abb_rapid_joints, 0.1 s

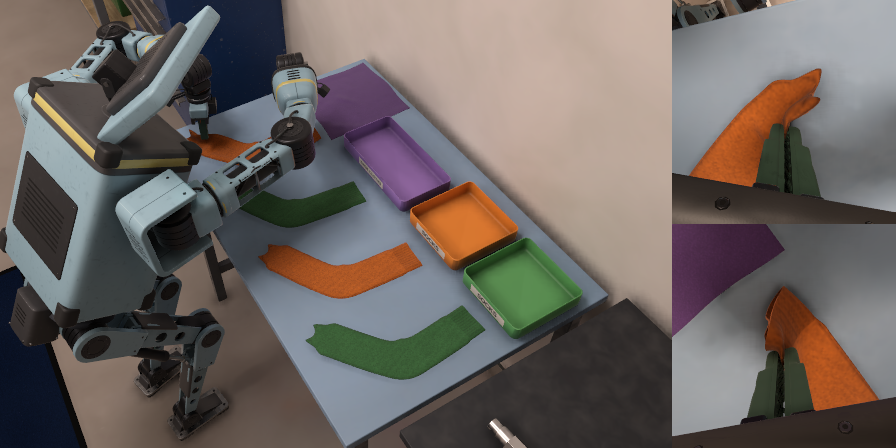R joints 125 5 -94 62 92 -89 94, 607 -17 862, 2 -4 -100, -60 -80 2, 4. L joints 117 43 -83 126 -86 94 -133, 390 147 865, -8 -4 -100, 59 80 -8, 3. Torso joints 334. Base. Camera -290 -1220 2167, 42 50 -76, 74 -67 -3
T_ROB_R: MoveAbsJ [124.5,5.0,-93.9,62.2,91.8,-89.1,93.8], vmax, fine, tool0;
T_ROB_R: g_MoveTo 3.6;
T_ROB_L: MoveAbsJ [116.6,42.6,-82.6,126.1,-86.1,93.6,-132.7], vmax, fine, tool0;
T_ROB_L: g_MoveTo 2.7;
Set_torso [334.2];
Set_base [0.0,0.0,0.0];

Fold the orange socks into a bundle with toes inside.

T_ROB_R: MoveAbsJ [128.3,11.3,-92.4,72.7,91.9,-89.3,97.5], vmax, fine, tool0;
T_ROB_R: g_MoveTo 5.5;
T_ROB_L: MoveAbsJ [121.1,37.3,-79.4,123.0,-76.4,97.4,-128.5], vmax, fine, tool0;
T_ROB_L: g_MoveTo 5.3;
Set_torso [335.0];
Set_base [-0.1,0.2,0.0];
